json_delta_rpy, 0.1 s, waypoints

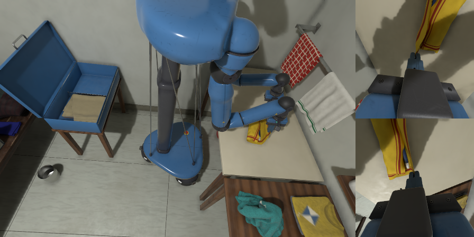R 495 -160 392, 17 -3 -99, 97 -17 17, 2. L 532 14 392, 17 -4 -98, -96 20 -17, 2. Base. Camera -110 -730 1215, 6 58 -81, 99 4 10

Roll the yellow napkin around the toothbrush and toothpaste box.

{"right": {"position": {"x": -25.5, "y": 5.0, "z": -3.8}, "rotation": {"roll": -1.2, "pitch": -7.2, "yaw": -1.3}, "grip": 0.05}, "left": {"position": {"x": -25.6, "y": 4.7, "z": -3.5}, "rotation": {"roll": -1.3, "pitch": -7.1, "yaw": 0.1}, "grip": 0.01}, "base": {"forward": 0.1, "left": 0.1, "turn_left": 0.0}}
